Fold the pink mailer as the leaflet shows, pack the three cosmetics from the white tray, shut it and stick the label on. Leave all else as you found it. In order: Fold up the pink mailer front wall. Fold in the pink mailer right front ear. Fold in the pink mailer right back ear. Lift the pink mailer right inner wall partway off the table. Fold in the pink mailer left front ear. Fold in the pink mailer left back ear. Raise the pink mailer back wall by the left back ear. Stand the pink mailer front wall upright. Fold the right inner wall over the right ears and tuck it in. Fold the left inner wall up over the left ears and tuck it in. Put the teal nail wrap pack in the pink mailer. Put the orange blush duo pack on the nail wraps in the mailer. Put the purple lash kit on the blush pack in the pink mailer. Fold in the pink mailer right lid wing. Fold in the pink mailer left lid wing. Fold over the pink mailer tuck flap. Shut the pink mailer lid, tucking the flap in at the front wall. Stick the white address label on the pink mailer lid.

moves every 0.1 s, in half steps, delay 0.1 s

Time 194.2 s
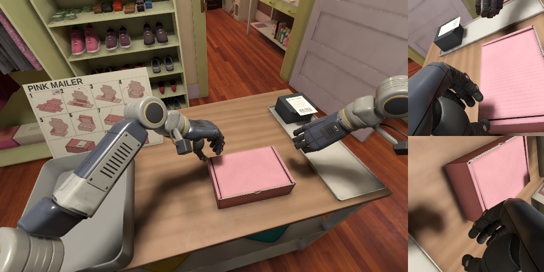C548 R575615346513577562417542464024t515527625i521566625m504566625r487567621l472569609e656559290 L496609333509600497412506453025t515473624i521433625m504433625r487432621l472430609e424575262

R536516540532470464500e492482507 L506496504505524514500
R536516540532468464500e494486506 L504496504505518510500
R537518542532470464500e496490504 L502498502504512506500
R537518544532470464500e496492504
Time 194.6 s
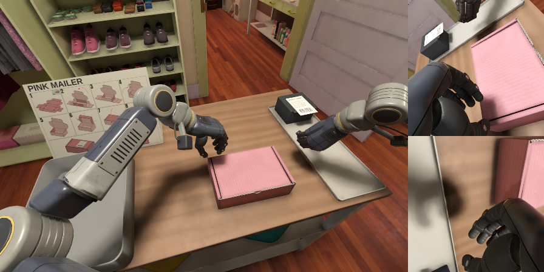C548 R582618355514559580438568461024t515527625i521566625m504566625r487567621l472569609e655556290 L496608334501600500406501465025t515473624i521433625m504433625r487432621l472430609e426573266

R537520550530470464500e496498506 L500498498
R539522554530470466500e496504506
R539524556532470466500
R539522556532470466500
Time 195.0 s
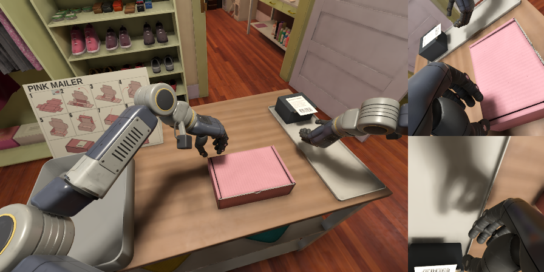C548 R591622369506532595472591471024t515527625i521566625m504566625r487567621l472569609e654556291 L496608334500600500406500466025t515473624i521433625m504433625r487432621l472430609e427573267

R535522554528472468500
R529518546524476473500
R524512536519482479500
R518508525513488485500
